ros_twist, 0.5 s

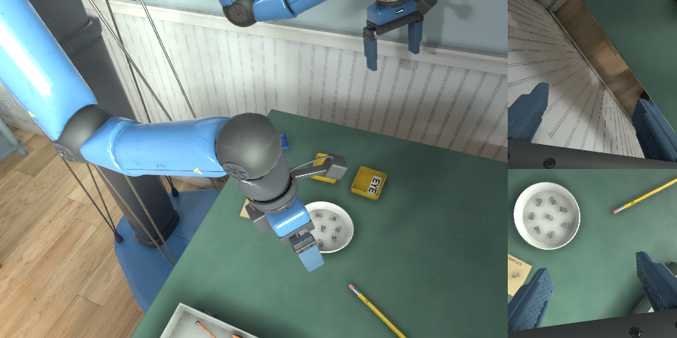R 522 -180 142, 23 15 -96, 74 -66 7, 94. L 547 319 180, 22 0 -98, -69 -70 -15, 94. Camera 624 -459 647, -34 56 -75, 89 45 -7

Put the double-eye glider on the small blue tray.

right_twist: {linear: {x: -0.160, y: 0.135, z: -0.027}, angular: {x: 0.41, y: -0.20, z: 0.24}}
right_gripper: {position: 0.094}
left_twist: {linear: {x: 0.000, y: 0.000, z: 0.000}, angular: {x: 0.00, y: 0.00, z: 0.00}}
left_gripper: {position: 0.094}
